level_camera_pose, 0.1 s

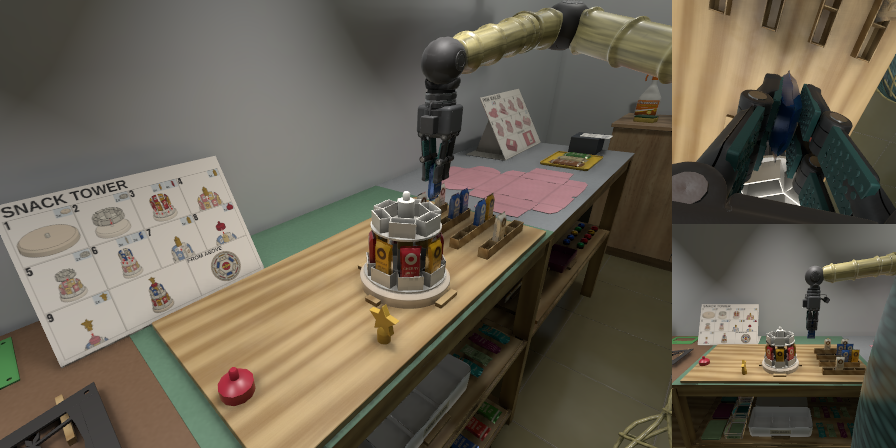R 213 250 790, 0 100 0, 70 0 -72, 15. Base. Camera 1246, -2 42 91, 100 5 0
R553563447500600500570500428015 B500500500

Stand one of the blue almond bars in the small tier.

R549550434500600500570500428009
